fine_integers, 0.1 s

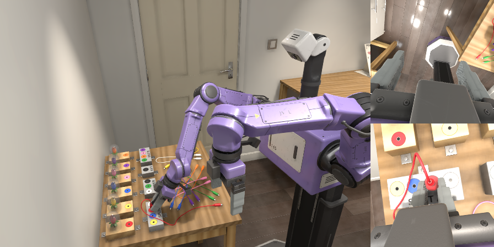R 653 -132 49, 57 -9 -81, -15 -99 0, 21. L 532 249 381, 0 0 -100, 0 -100 0, 94. Base. Camera 798 718 882, -30 -83 -47, -93 36 -6
65347,-13225,4877,29394,-2262,9415,2121,53185,24910,38077,31411,-23,8,9400,0,0,0

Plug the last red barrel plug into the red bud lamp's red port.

65321,-13257,5027,29408,-2278,9388,2121,53085,24896,38156,31410,-29,27,9400,1,0,1
